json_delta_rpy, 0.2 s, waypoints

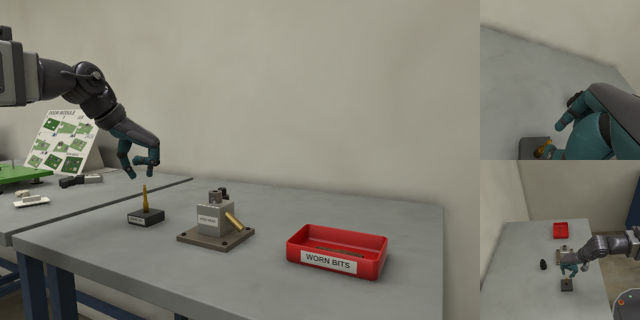R 659 7 120, 9 16 -98, 86 -52 0, 7, tips 15 29 122, 16 66 123, 6 36 87, -9 31 79, -19 33 70. Base. Camera 133 -586 264, 84 52 -16, 52 -85 -2

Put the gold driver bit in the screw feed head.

{"arm": {"position": {"x": -0.5, "y": -2.6, "z": -38.8}, "rotation": {"roll": 0.0, "pitch": -0.1, "yaw": 0.0}, "thumb": {"thumb_x": 0.1, "thumb_y": 0.6, "thumb_z": 0.0}, "index": {"index_x": 0.0, "index_y": 0.4, "index_z": 0.0}, "middle": {"middle_x": 0.2, "middle_y": -0.1, "middle_z": 0.1}, "ring": {"ring_x": 0.4, "ring_y": 0.1, "ring_z": -0.9}, "little": {"little_x": 0.6, "little_y": -0.1, "little_z": -0.1}}, "base": {"forward": -0.1, "left": 0.0, "turn_left": 0.0}}
